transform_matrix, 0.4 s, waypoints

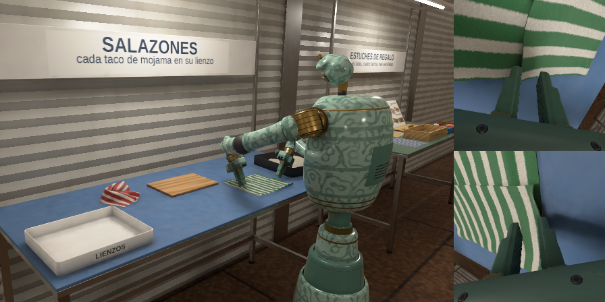R 431 -94 34, -4 59 -81, 8 -80 -59, 19. L 466 157 31, -50 0 -87, -87 -2 50, 19. Base. Camera -795 1474 643, 70 -67 -24, -69 -73 2
right matrix: 0.996 0.082 -0.039 0.431 0.089 -0.805 0.587 -0.094 0.016 -0.588 -0.808 0.034; gripper: 0.019
left matrix: 0.022 -0.867 -0.498 0.466 -1.000 -0.023 -0.005 0.157 -0.007 0.498 -0.867 0.031; gripper: 0.019
base: 0.000 0.000 0.000

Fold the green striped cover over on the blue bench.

right matrix: 0.995 0.097 -0.035 0.435 0.098 -0.785 0.611 -0.104 0.032 -0.611 -0.791 0.052; gripper: 0.026
left matrix: 0.022 -0.923 -0.384 0.486 -1.000 -0.025 0.003 0.157 -0.013 0.384 -0.923 0.045; gripper: 0.027
